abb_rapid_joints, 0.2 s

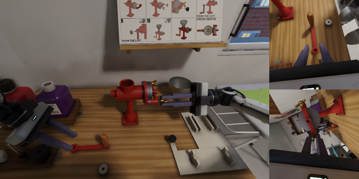R joints 54 59 -67 82 -12 69 -162, 479 -156 163, 1 100 0, -50 1 -87, 16. L joints 93 70 -102 111 -65 62 121, 408 208 54, -1 -53 -85, -100 3 0, 40. Torso joints 355. Base. Head -6 38. Camera 156 -9 479, 79 -8 -61, -10 -100 0
T_ROB_R: MoveAbsJ [53.9,59.3,-66.9,81.9,-12.1,69.5,-161.6], vmax, fine, tool0;
T_ROB_R: g_MoveTo 15.7;
T_ROB_L: MoveAbsJ [92.9,69.6,-102.3,110.9,-65.2,61.8,120.6], vmax, fine, tool0;
T_ROB_L: g_MoveTo 39.7;
Set_torso [355.1];
Set_base [0.0,0.0,0.0];
Set_head [-5.7,37.8];

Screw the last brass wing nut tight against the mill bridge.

T_ROB_R: MoveAbsJ [53.9,58.8,-66.8,82.4,-12.3,68.5,-161.4], vmax, fine, tool0;
T_ROB_R: g_MoveTo 0.0;
Set_head [-5.7,37.9];
